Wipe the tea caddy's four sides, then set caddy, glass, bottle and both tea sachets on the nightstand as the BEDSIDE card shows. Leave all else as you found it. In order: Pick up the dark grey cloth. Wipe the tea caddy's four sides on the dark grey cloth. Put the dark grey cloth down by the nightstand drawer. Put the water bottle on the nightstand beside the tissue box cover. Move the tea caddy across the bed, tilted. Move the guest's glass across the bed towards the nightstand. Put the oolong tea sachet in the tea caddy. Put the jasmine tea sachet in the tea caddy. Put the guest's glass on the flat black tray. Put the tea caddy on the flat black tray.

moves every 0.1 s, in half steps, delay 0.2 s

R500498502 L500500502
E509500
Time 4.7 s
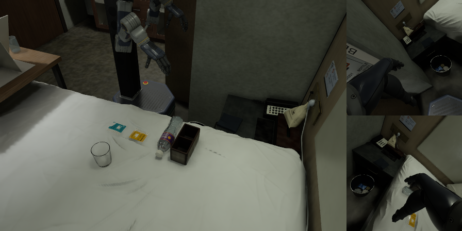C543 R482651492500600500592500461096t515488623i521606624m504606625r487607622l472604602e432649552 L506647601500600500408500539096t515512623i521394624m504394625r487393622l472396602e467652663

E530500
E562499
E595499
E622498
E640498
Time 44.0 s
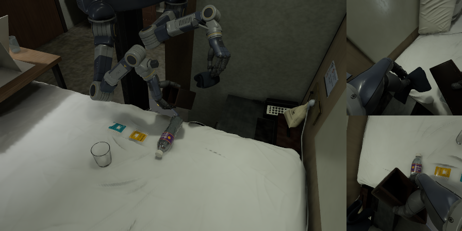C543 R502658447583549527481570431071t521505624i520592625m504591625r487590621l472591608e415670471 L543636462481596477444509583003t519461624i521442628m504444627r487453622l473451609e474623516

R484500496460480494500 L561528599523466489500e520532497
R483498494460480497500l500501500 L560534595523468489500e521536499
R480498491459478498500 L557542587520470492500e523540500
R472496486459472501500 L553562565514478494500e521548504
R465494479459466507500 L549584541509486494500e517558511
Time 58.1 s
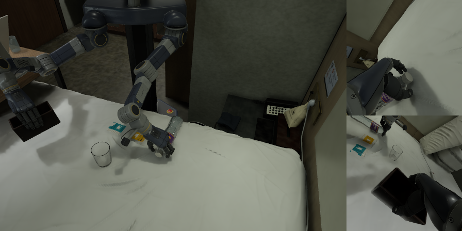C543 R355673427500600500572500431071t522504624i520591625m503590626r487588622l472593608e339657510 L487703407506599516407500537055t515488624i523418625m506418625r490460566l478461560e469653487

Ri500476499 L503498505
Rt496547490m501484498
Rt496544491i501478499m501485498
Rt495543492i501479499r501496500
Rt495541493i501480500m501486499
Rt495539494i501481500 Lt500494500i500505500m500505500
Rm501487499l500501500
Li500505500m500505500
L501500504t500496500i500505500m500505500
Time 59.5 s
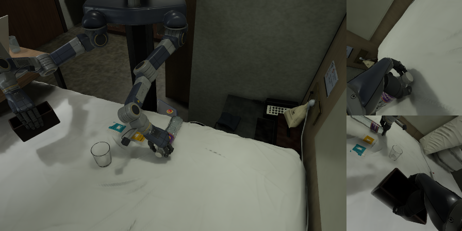C543 R355673427500600500572500431071t520504624i520591625m504590626r487589622l472594607e339657510 L487703407506599516407500537038t515480624i523427626m506427625r490460566l478461560e468654488

Rt498543492i501479499r501496500 Lt500496500i500506500
Rt497542493 Lt500496500i500506500
Lt500495500i500506500
Lt499500500i500502500
Rt498546490i500477499m500484498 Lt501484496i499509497m500508498r500500498l500500499
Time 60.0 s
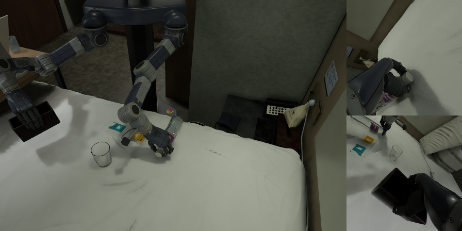C543 R355673427500600500572500431071t521504624i520591625m504590626r488589622l472594607e339657510 L487703407507599516407500537029t515474625i524433626m506426625r490460566l478461560e468654488

Rt499548490r500495500 Lt503470488i498516494m500515495r500500497l501500497
Rt499549489i500476499 Lt505461482i497521492m499519493
Li497521492r500500497l501499497
Rt499547490i501477499 Li497523491m499519493r500500497
Rt498545491i501478499m501485498 L501496504r500500497l500500498
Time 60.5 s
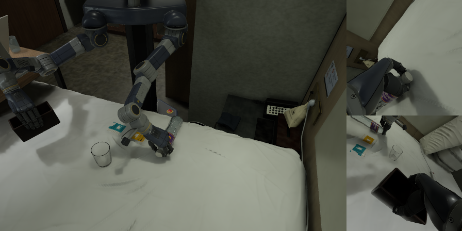C543 R355673427500600500572500431071t521504624i520591625m503590626r487589622l472594607e339657510 L487703407507599516407500537022t515469623i523435625m506429625r490460564l479461557e468654488

Rt498543492i501479499r500496500 L502484509493500503500r500500497l500500498
Rt498542492i500480499m501486498 L505466513484500507500e453516535
Rt498541493 L510448521476500509500r500499497l500499498e440518548
Rt498540493 L512438527469498510500
Rt498539494i501481500 L514432532465498509500
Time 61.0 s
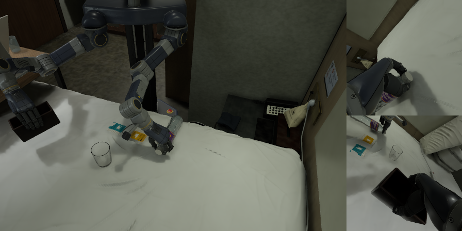C543 R355673427500600501572500431071t521504624i520591625m504590626r487589622l472594607e339657510 L487699408503600508407500537022t515470624i524436625m507430625r490460559l479460554e463656492

L516424538459498509500r499499498l500499498
Rm500487498l499502499 L520420547454498513500e453524565
L522420558450496512500e458524569
L526424567448494511500r500498499e466532572
Rt498540493m501486498 L529430574448492511500e476540573
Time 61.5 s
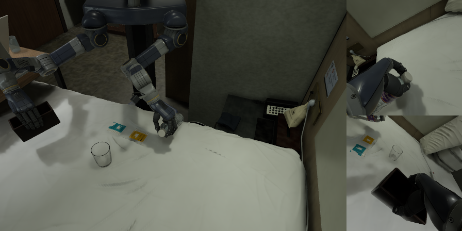C543 R355673427500600501572500431071t521504624i520591625m504590626r487589622l472594607e339657510 L491679417492595471407503536022t515470624i524436625m507430625r490459556l478458551e449662509

L530440578449490509500e488548573
L531450583449488509500e497556581
L535458583451486510500
L541466576453484510500
L548470562455484511500
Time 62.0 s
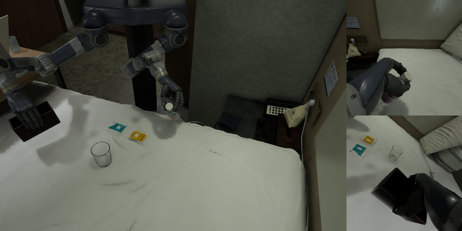C543 R355673427500600501572500431071t521504624i520592625m504590626r487589622l472594607e339657509 L498662436488570429404509525021t515470624i524436625m507430624r490457556l478458551e443674530

L559470538459484509500
L573472514463482508500
L583474496468482507500
L593476488472484506500
L600480491480488506500
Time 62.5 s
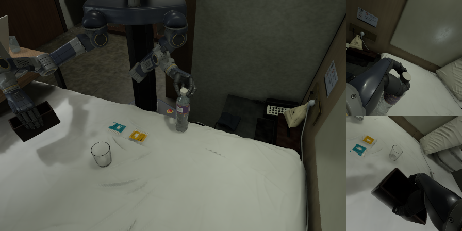C543 R355673427500600500572500431071t521504624i520592625m504590626r487589622l472594607e339657509 L514653445496537407400506507020t515469623i524437625m506432624r490457556l478458551e451688541

L608488495487492503500
L613494498
L619498499498498500500
L620498502t507465484m499515495
L618498501
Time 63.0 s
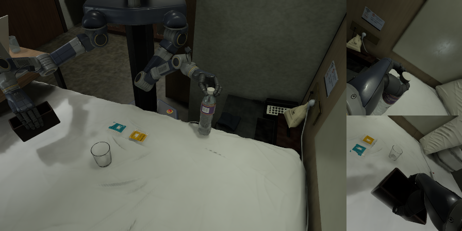C543 R355673427500600500572500431071t521504624i520592625m504590626r487589622l472594607e339657509 L542650441502524403400503499019t514469623i524437625m506432624r490457556l478458551e461691522

Rm500486498r501496500l501502499 L618498503
L618498501
L618498501
Rl500503499 L620498502
L618496501t508465484m499516494e590464454
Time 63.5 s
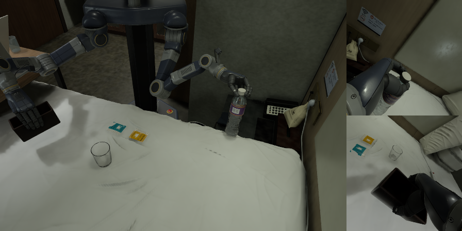C543 R355673427500600500572500431071t521504624i520592625m504590626r488589622l473595607e339657510 L575650441502524403400503498019t514469623i524437625m506432624r490457556l478458551e484689502

Rl499498501 L616496501
Rr500496500l500499500 L611496500
L596496501
Rl500499500 L569496501
Rl500498501 L543494499
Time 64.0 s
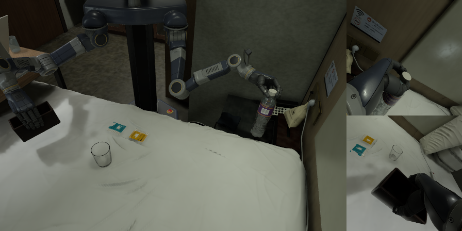C543 R355673427500600500572500431071t521504624i520592625m504590626r488589622l473595607e339657510 L606651440502524403400503499019t515469623i524437625m506432624r490457556l478458551e509681491

R500498502 L518494500
hold
hold
L513496495500500500500
L533498489503500497500
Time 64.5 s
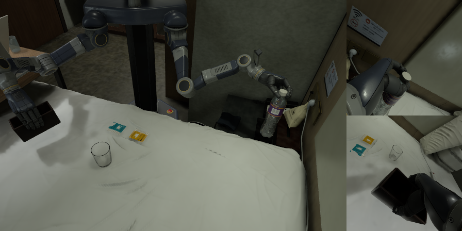C543 R355673427500600500572501431071t521504624i520592625m504590626r488589622l473594608e339657510 L614651440502524403400503499019t515469623i524437625m506433624r490457556l478458551e518677490

L557502482508500493500
L577506474510500494500t506465483m499513495
L584518473508500493500
L577532476506498493500
Ri500480499l499500500 L563546481505498497500
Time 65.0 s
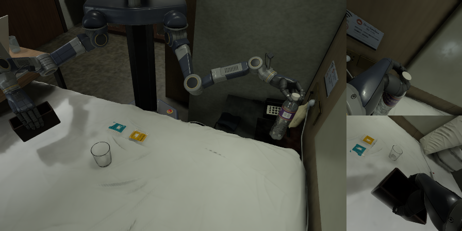C543 R355673427500600500572500431071t521504624i520592625m504590626r488589622l473594608e339657510 L628652434503529404400507499019t516469623i524437625m506433624r490457556l478458551e528673490

L552554485
L541560491
L530560494
L519556498
Rt498539494i500481500l501499500 L508550500
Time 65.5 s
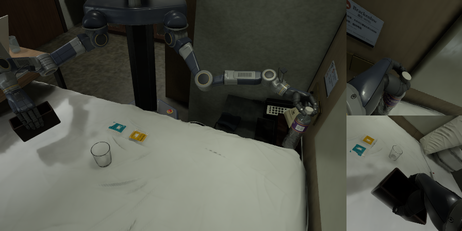C543 R355673427500600500572501431071t521504624i520592625m503590626r487589622l472594608e339657510 L644667429504532405400509499018t517468623i524437625m506433624r490457556l478458551e541670495

L502548500
L500550502
L497554503
L498554502
L500548502t505466484
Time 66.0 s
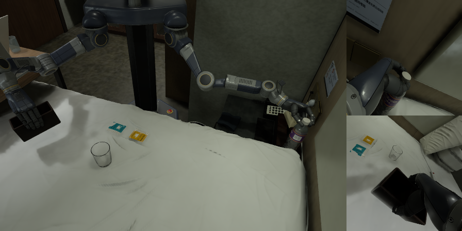C543 R355673427500600500572501431071t522504624i520592625m503590626r487589622l472593608e339657510 L646683428504532405400509499018t516468623i524437625m506433624r490457556l478458551e543674499

L497540503
L497528503
L500520502
L500510502
L498504502
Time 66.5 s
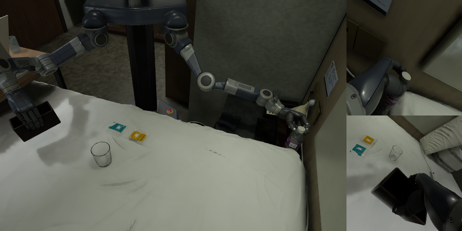C543 R355673427500600501572501431071t522504624i520592625m503590626r487589622l472593608e339657510 L646695428504532405400509499018t515468623i523438625m505433624r490457556l478458551e544677502

Rt496540494
hold
hold
Rt497547490i501477499m501484498r500495500
Rt497549489i501475499m501483498
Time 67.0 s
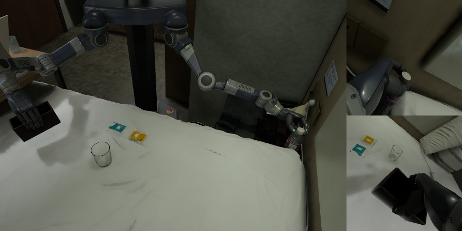C543 R355673427500600500572500431071t522504624i520592625m503590626r487589622l472593608e339657510 L646696428504532405400510499018t516468623i523438625m506433624r490457556l478458551e545677503

L498498502
Rr501495500 L496498501
hold
hold
hold
Lt503480493i498512496m500508498
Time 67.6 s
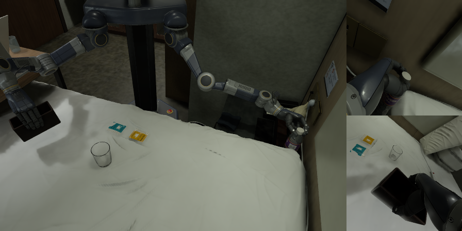C543 R355673427500600500572501431071t522504624i520591625m504590626r488588622l472593608e339657509 L645696428504532405400510499018t516468623i524438625m506433624r490457556l478458551e544677502

Lt500498500i500501500m500501500
Lt500501500i500499500m500499500
Rt496548489 Lt500502500i500498500m500497500
Lt500502500i500497500m500496500
Lt500508500i500492500m500492500r500501502l500501501
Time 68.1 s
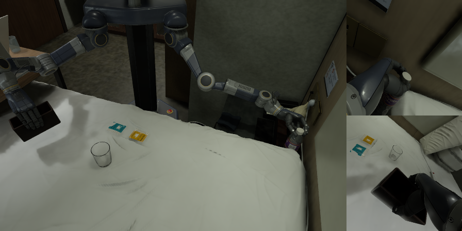C543 R355673427500600500572500431071t522504624i520591625m504590626r488588622l472593608e339657509 L645696428504532405400509499022t515471624i524436625m506432624r490457556l478458551e544677503

Rt495547490i501477499m501484498 Lt500516500i500486500m500488501r500502504l500501504
Rt495544491i501478499m501485498 Lt500516500m500492501r500501503l500501503
Rt495543492i501479499r500496500 Lt500509500m500498501r500501506l501501505
Rt495541493i500480500m500486498 Lt500501500m500501500l500500503
Rl500501500 L499498506r500500504l500500503
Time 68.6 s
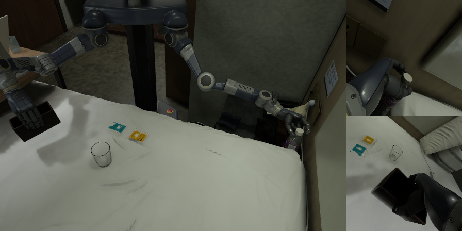C543 R355673427500600500572500431071t522504624i520591625m504590626r488588622l472593608e339657509 L645696428504532405400509499049t515485624i524423625m506420625r490459559l478460554e544677503

Rt495540493 L499494514t500498500r500500502l500500502e493500494
L496488528r500500502e487506495
Rt497541492m501485498r501496500l500502499 L493480543500500498500
Rt498542492i501479499 L481476551507504495500l501500501
Rt499542492l500503499 L459470548520512494500r500501501
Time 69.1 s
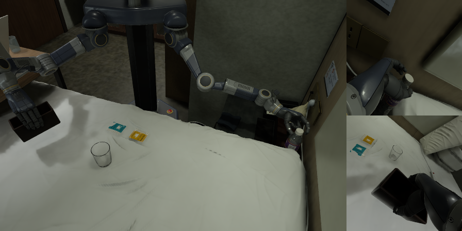C543 R355673427500600501572501431071t519505624i520592625m503590626r487589622l472594607e339657509 L645695431504532405400509499050t515486624i524421625m506421625r490459564l478460558e543678502

Rl500491503 L433460536533518491500
Rl500501500 L408454527544524487500l500501501
Rt499541493l500499500 L391452519551528482500
Rt497541493r500496500l501500500 L386452516555530483500
L386452514555532483500
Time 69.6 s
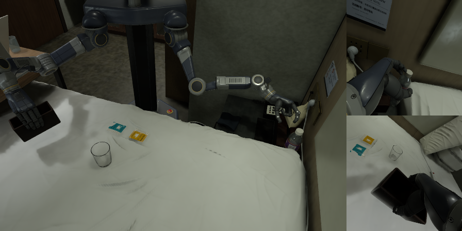C543 R355673427500600500572501431071t521504624i520592625m504590626r488589622l472593608e339657509 L631687442497552415402516513050t515486624i524421625m506421625r490460566l479460559e533686502

L386452514555532483500
Rt497540493i500480499l500501500 L384452514557532484500e488488481
L382452513557532484500e489480475
L384454514555530483500
L391458513553530483500
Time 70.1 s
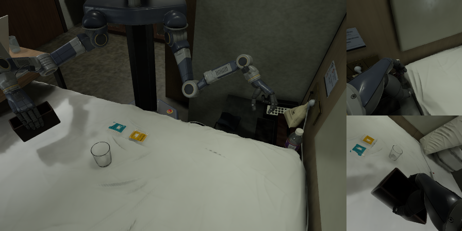C543 R355673427500600500572501431071t521505624i520592625m504590626r488589622l472594607e339657509 L599676448491588454414516548050t515486624i524421625m506421625r490460566l479461560e527687501

L405464512546526486500
Rt498539494i500480500 L431474507535518491500
L460484506521512496500
L483492502
Rt498540493 L498498502502502500500
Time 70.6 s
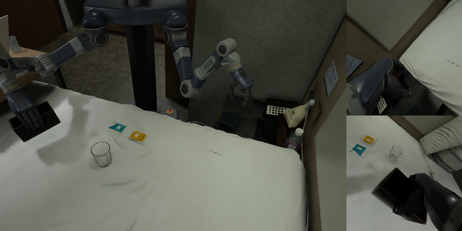C543 R355673427500600500572500431071t521505624i520592625m504590626r488589622l472594607e339657509 L573667453500600496428503570050t515486624i524421625m506421625r490460566l479461560e525682495

hold
Rt498541493i500479500
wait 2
Rt499542492i500478499
Rt499543492m500484498 L503498503
hold
L502500500
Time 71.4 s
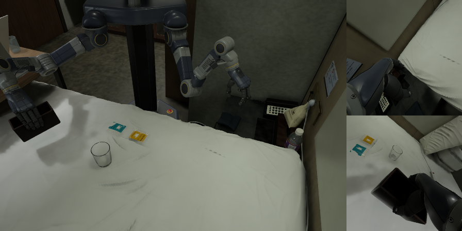C543 R355673427500600500572500431071t521505624i520592625m504590626r488589622l472594607e339657509 L571666454500600500430500572050t515486624i524421625m506421625r490460566l479461560e525681495

hold
Rt499542492m501485498l500501500 L498500502t500503500i500496500m500496500
L486500497500502500500t500512500i500488500m500488500
L469502491500504500500t500520500i500480500m500480500
Rt499541493i501479500 L443502481500508500500t500519500i500481500m500480500
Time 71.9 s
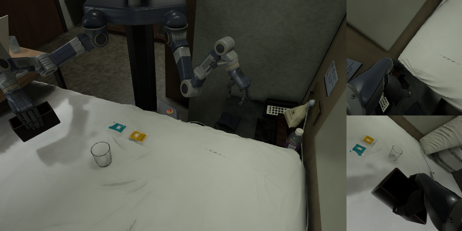C543 R355673427500600500572500431071t521505624i520592625m503590626r487589622l472595607e339657509 L571666453500600500430500572054t515487624i524418625m506419625r490460566l479461560e525681495

L419504470500512500500t500513500
L403506465500514500500
Rt499542492i500479499 L396506463500514500500t500501500m500499500
L394506462500514500500
L392506460500516500500
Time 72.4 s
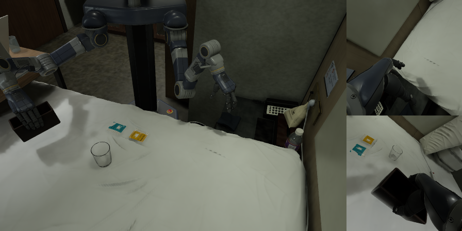C543 R355673427500600501572500431071t521505624i520592625m504590626r488589622l472595607e339657509 L551667446501600500438500578096t515510623i524397625m506397625r490460566l479461560e516684494

L392506460500516502500
L394506460500516502500
L394506460500514502500
L394506462500514502500
Rt499541493r500496500 L394506462500516500500
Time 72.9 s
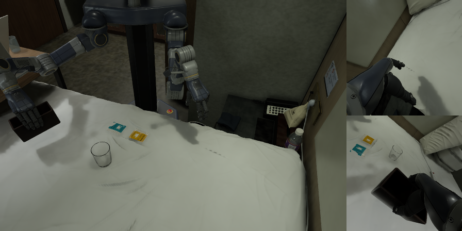C543 R355673427500600500572500431071t521505624i520592625m504590626r488589622l472595607e339657509 L521669435500600500450500586096t515509624i524397625m506397625r490460566l479461560e503685494

L394506460500516500500
L394506460500514502500
L396504461498514502500
L396506463498516500500
L394506462500516502500
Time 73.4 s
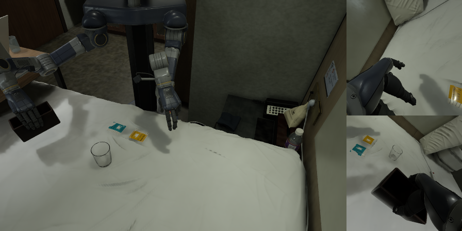C543 R355673427500600500572500431071t521505624i520592625m504590626r487589622l472595607e339657510 L491671424500600501462499592096t515509624i524397625m506397625r490460566l479461560e491682493

L394506462500514502500
L394504462498514502500
L394504460498514502500
L396504461498514502500
L399504464498514500500
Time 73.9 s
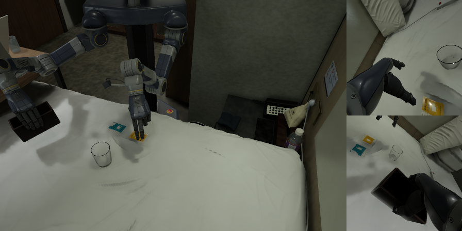C543 R355673427500600500572500431071t521505624i520592625m504590626r487589622l472595607e339657510 L461673414500600501475499597096t515509624i524397625m506397625r490460566l479461560e480675492

L407504467498514500500
L430504474498510502500
L456502484500506502500
L481498492500504502500
hold
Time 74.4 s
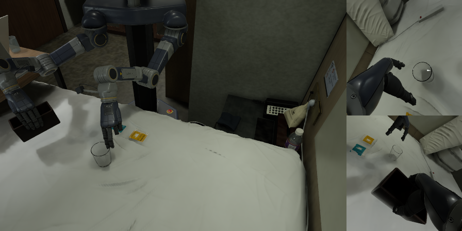C543 R355673427500600500572500431071t521505624i520592625m504590626r487589622l472595607e339657510 L437675405501600501486499599096t515509624i524397625m506397625r490460566l479461560e470662490

L504498501498500502500
hold
L502500502
L493506496
L482514490
